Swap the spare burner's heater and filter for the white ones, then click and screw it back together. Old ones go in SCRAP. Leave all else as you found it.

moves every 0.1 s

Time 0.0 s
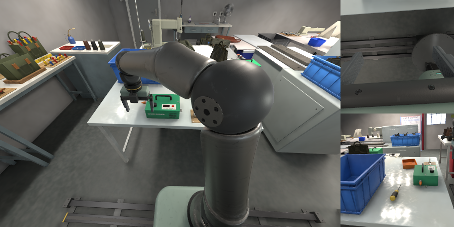C546 R464600351500600500600500499110e523526283

hold
R501501502500497500500
R503502506500492500460
R506503513500483500460
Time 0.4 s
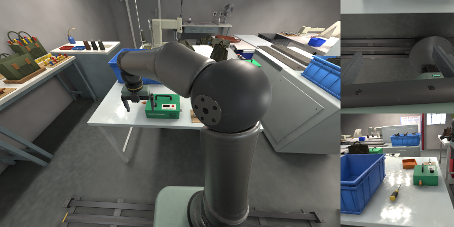C546 R465601353500600500600500508110e523526284

R509504520500473500460
R511506525500466500500
R512507528500464500460
R512506528500463500480
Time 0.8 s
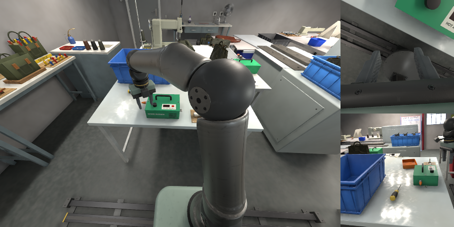C546 R469603363500600500587500550052e523529291

R512506528500463500500
R512507528500463500500
R512507528500462500500
R512506527500463500500
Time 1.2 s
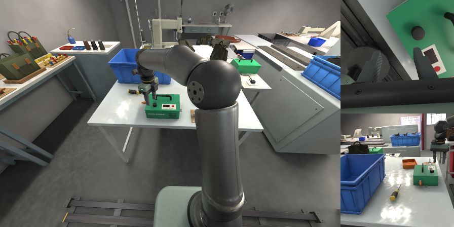C546 R475606376500600499539501592050e524533301

R512506526501465500500
R510506521501472500500
R506504514500481500500
R503501507500489500500
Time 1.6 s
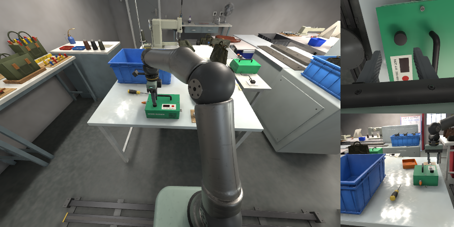C546 R479608384500600500503500600050e525536308

hold
hold
hold
R500501500500500500500
hold
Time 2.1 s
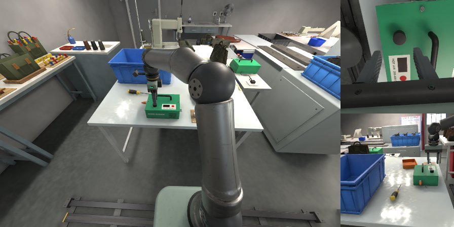C546 R479608385500600500501500600050e525537308

Re500496501
Re500492501
Re499490502
Re499489502
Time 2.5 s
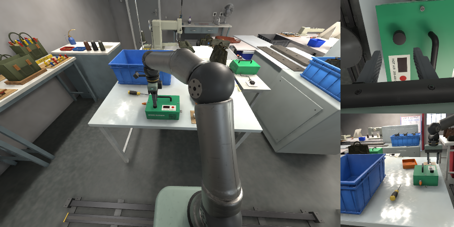C546 R479612385500600500501500600050e525537309

Re499487503
R500501500e500485504
Re499484504
Re499483504
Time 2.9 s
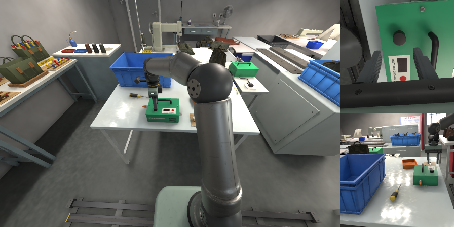C546 R479618385500600500501500600050e525537310

Re499483505
Re499483505
Re499483505
Re498483505
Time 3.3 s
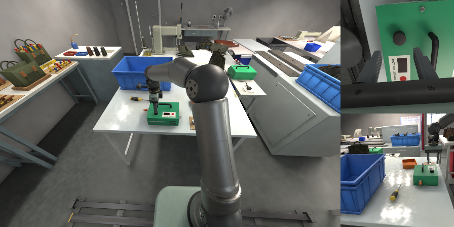C546 R479628385500600500501500600050e524540313

Re498484506
Re499486505
R500499500e499487505
Re499489504
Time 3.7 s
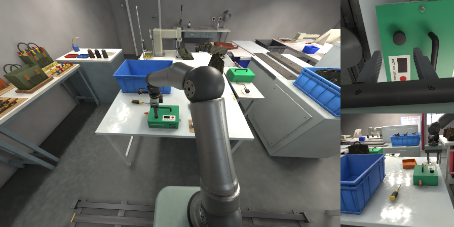C546 R479636385500600500501500600050e524541315

Re499491503
Re499493502
R500499500
Re500497501
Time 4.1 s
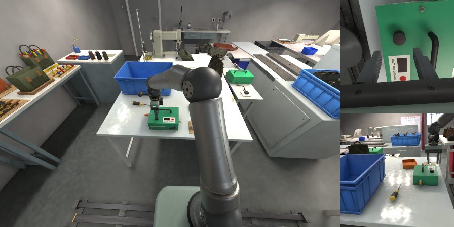C546 R479641385500600500501500600050e523543316

hold
hold
hold
hold
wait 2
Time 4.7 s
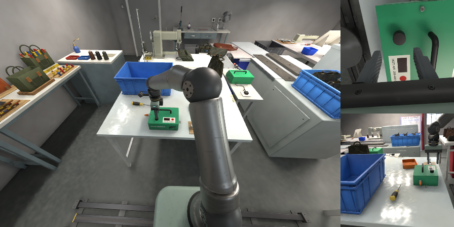C546 R479641385500600500501500600050e523543316

R501500500 B500501500
R502500500
R502500500 B500502500
R503499500 B500503500
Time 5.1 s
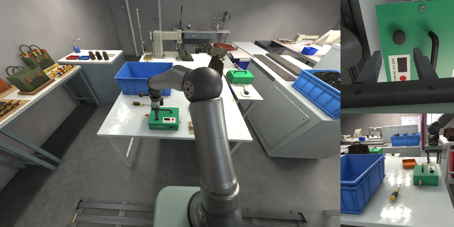C546 R480641385500600500501500600050e523543316

R503499500 B500504500
R504500500 B500504500
R504500500 B500504500
R505500500 B500505500
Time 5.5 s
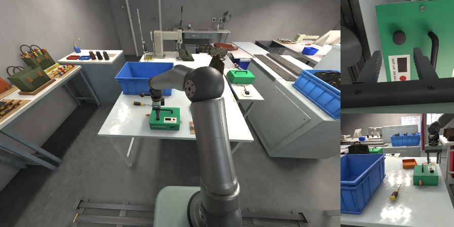C546 R481641385500600500501500600050e524542316

R506499499 B500506500
R506500499 B500506500
R507500499 B501507500
R508500500 B501508500
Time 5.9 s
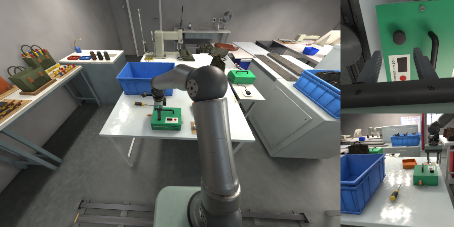C546 R484641384500600500501500600050e526542315

R507500500 B500508500
R508500499 B500508500
R509500500 B500509500
R509500500 B500510500
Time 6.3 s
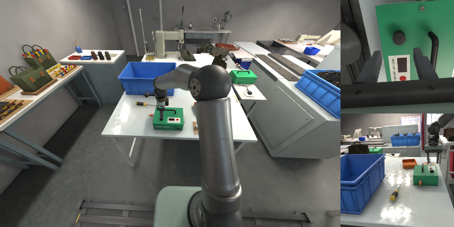C546 R488641384500600500501500600050e527541315

R510500499 B500510500
R511500500 B500510500
R511499500 B500511500
R511500500 B500512501
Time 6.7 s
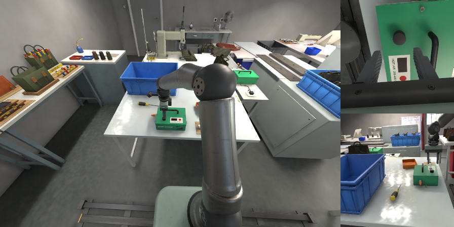C546 R493641384500600500501500600050e530540314

R512500499 B501512501
R513500499 B501512500
R513500500 B500513500
R513500499 B500514500
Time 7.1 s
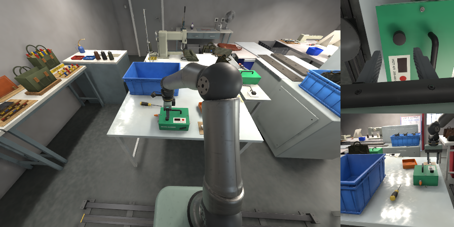C546 R498641384500600500501500600050e533539313

R513500499 B500514500
R514500499 B500514500
R515500500 B501514500
R514500500 B501515500
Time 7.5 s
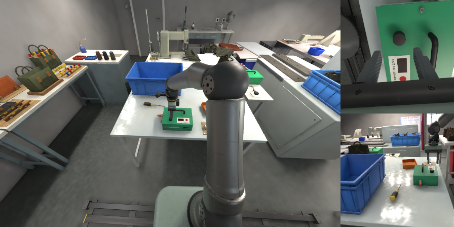C546 R505641384500600500501500600050e535538311

R515500499 B500515500
R515499499 B500515500
R516500500 B500515500
R516500499 B500516500
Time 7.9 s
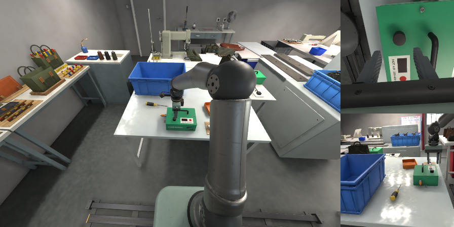C546 R511641384500600500501500600050e538537310

R516500499 B501517500
R516500500 B501517500
R516500500 B500517500
R516500498 B500516500
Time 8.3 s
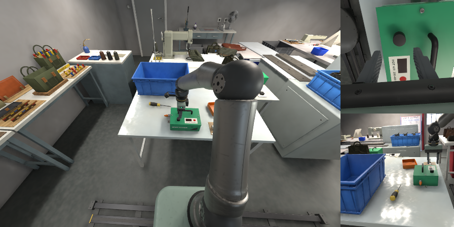C546 R518641384500600500501500600050e541536309

R517501499 B500517501
R517500499 B500517501
R516499499 B501517500
R517500500 B501517500
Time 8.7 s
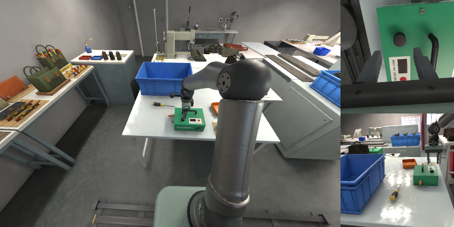C546 R525641383500600500501500600050e543535308

R517500500 B500517500
R517500499 B500518500
R517500499 B501518500
R517500499 B501517500
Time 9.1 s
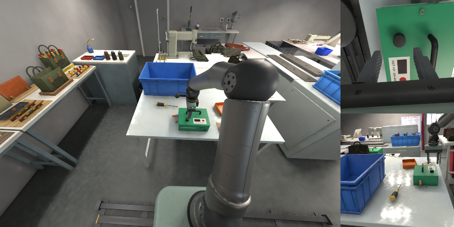C546 R534641383500600500501500600050e547535307

R517500499 B500517500
R517500499 B500517500
R517500499 B500518500
R517500499 B500517500
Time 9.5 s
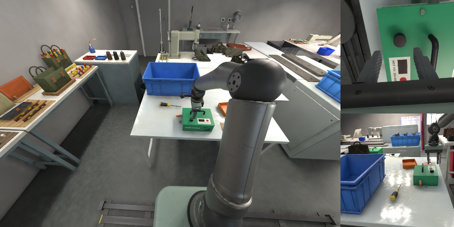C546 R541641383500600500501500600050e549534306

R517500499 B501517500
R517500500 B501517501
R517500500 B500517500
R516500499 B500517500
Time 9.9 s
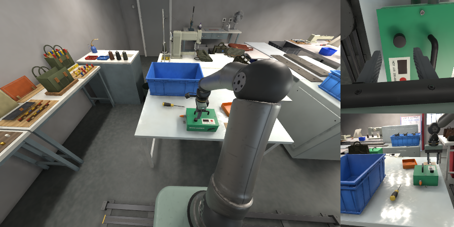C546 R548641383500600500501500600050e551534306

R516501499 B501516500
R516500499 B501516500
R516500499 B500516500
R515500499 B500516500
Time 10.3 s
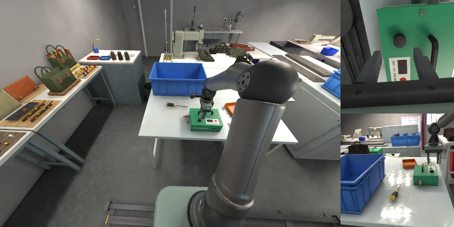C546 R555641382500600500501500600050e553534306

R515500500 B500516500
R515500500 B500515500
R514500499 B501515501
R514500499 B501514501
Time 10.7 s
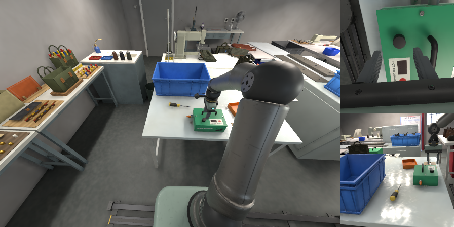C546 R561641382500600500501500600050e556535305

R514500500 B500514500
R514500499 B500514500
R513500500 B500514500
R512500500 B500513500
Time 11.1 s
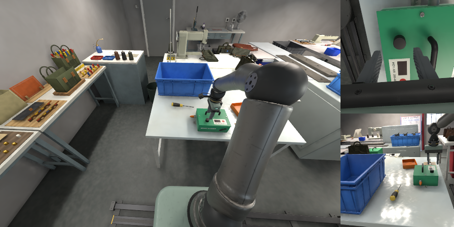C546 R568641382500600500501500600050e559535305

R513500499 B501512500
R512500500 B501512500
R512500499 B500512500
R511500499 B500511500
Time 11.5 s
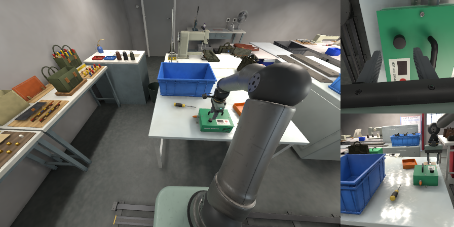C546 R573641382500600500501500600050e560536305

R510500500 B500511500
R510500500 B500510500
R510499499 B501510500
R510500500 B501509500
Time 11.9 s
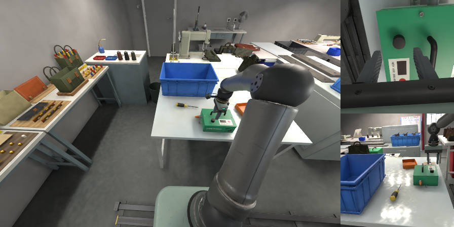C546 R577641382500600500501500600050e562536305

R508500500 B500509500
R507500499 B500508500
R507501499 B500507500
R507501500 B500507500
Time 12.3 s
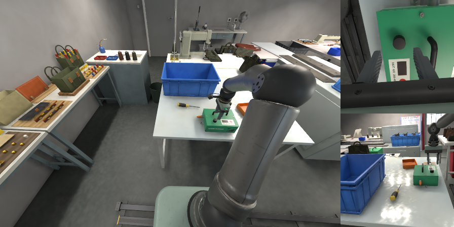C546 R581641381500600500501500600050e563536306

R507500499 B500507500
R505500500 B500506500
R505499500 B500505500
R505500500 B500504500
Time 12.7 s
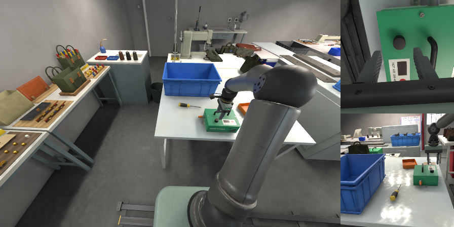C546 R583641381500600500501500600050e564537306

R504500499 B500504500
R503500500 B500504500
R502500500 B500503500
R502500500 B500502500
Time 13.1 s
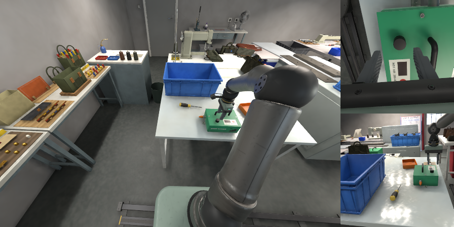C546 R585641381500600500501500600050e565537306

R502500500
B500501500
R501500500
hold
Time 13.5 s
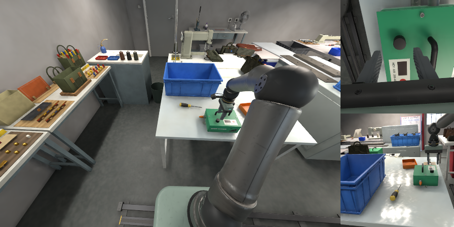C546 R585641381500600500501500600050e565537306

hold
R500504501
R500508502500501500495
R500516503500502500500
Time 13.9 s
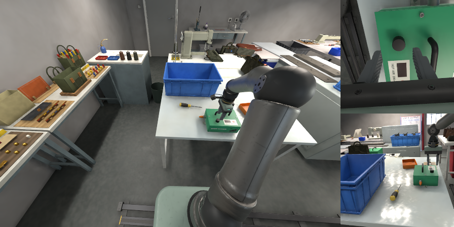C546 R585644382500600500503500600045e565538307

R500524502
R500526502
R500522501
R500516500
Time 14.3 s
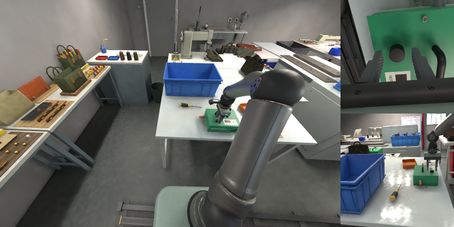C546 R585654383500600500503500600045e567542311

R501509499500500500460
R500503499500500500460
R500500500500500500470
R500500500
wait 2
R500498500
R500496500
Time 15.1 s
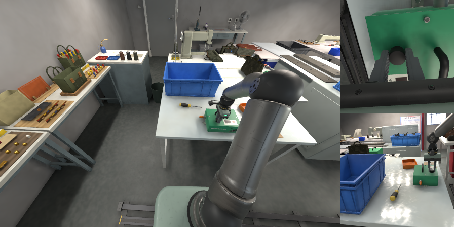C546 R585655382500600500503500600025e568542312

R500490500
R500484500
R497479499
R493485499
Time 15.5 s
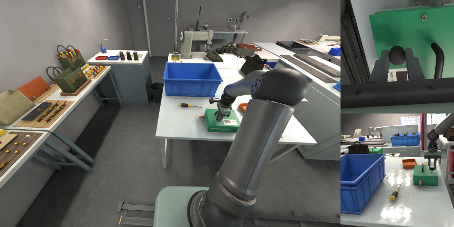C546 R585650382500600500503500600025e566540310

R482491496
R471500494
R462508493
R459515492
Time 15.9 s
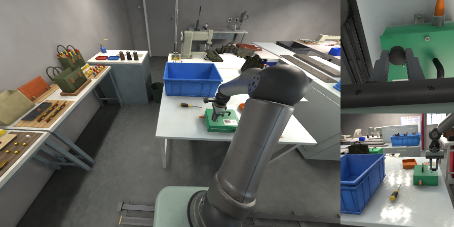C546 R576648380500600500503500600025e561537308

R463523492
R469531494
R475537495
R480540496
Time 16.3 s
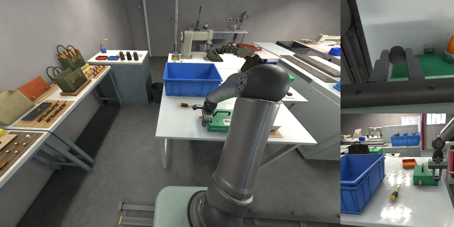C546 R560660377500600500503500600025e557540313

R487536497
R492529498
R496518499
R499509500
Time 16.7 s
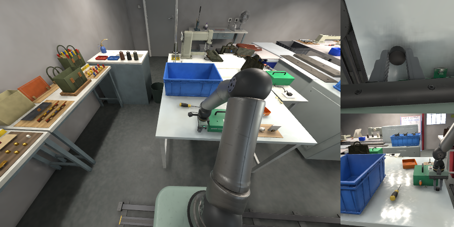C546 R555674376500600500503500600025e556545320

hold
hold
R500501500500500500520
hold
